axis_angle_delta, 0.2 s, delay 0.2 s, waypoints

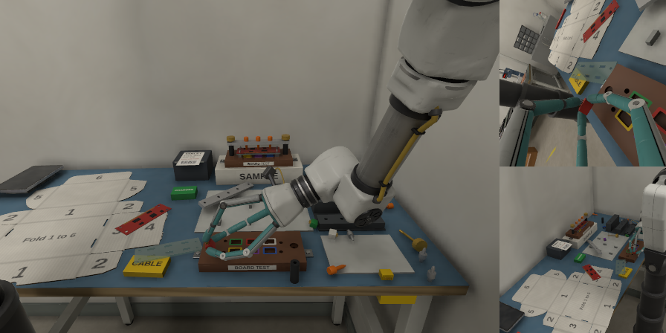R 229 -294 63, -11 86 -50, 4 -50 -86, 16, tips 0 -11 197, 15 6 198, -15 7 199. Base. Camera -220 -435 435, 91 11 -41, 10 -99 -4

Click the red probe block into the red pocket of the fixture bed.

position: 0.4 0.6 -1.4; rotation: 0.94 -0.26 0.23 7.8; gripper: 0.2; thumb: 0.0 0.5 -0.2; index: -1.4 -0.4 -0.4; middle: 1.5 -0.4 -0.5
base: 0.0 0.0 0.0
